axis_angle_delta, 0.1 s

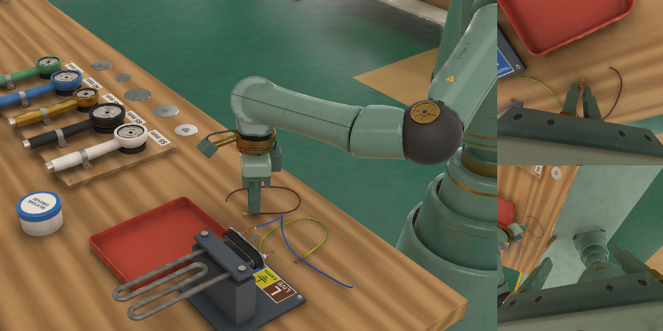R 406 66 393, 0 0 -100, 0 -100 0, 110. L 461 390 26, 0 0 -100, 25 -97 1, 12. Camera 281 1353 753, 16 -82 -55, -98 -20 1

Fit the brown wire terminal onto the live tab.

right position: 0.0 0.0 0.0
left position: 0.0 -0.1 -0.9; rotation: 0.05 -0.11 0.99 0.3
